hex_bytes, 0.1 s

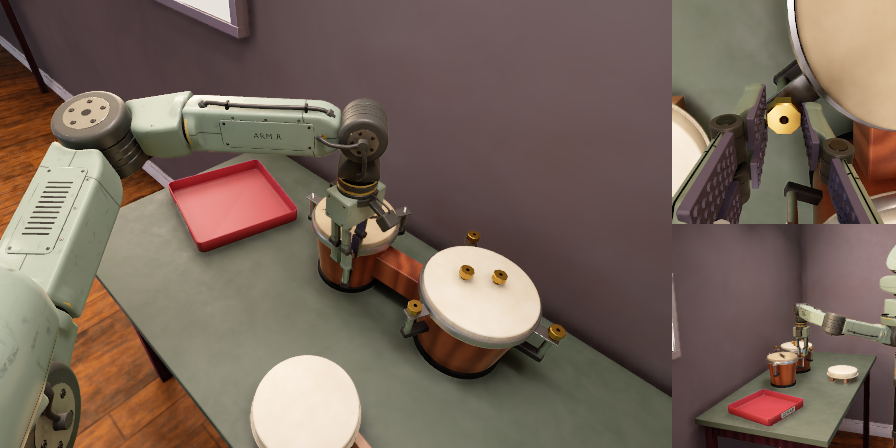R 58 522 494, 0 100 -1, 75 0 67, 24. Base. Camera 697, 4 68 74, 100 -7 0

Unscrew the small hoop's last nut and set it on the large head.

8008008007F88125A4B7E800800800
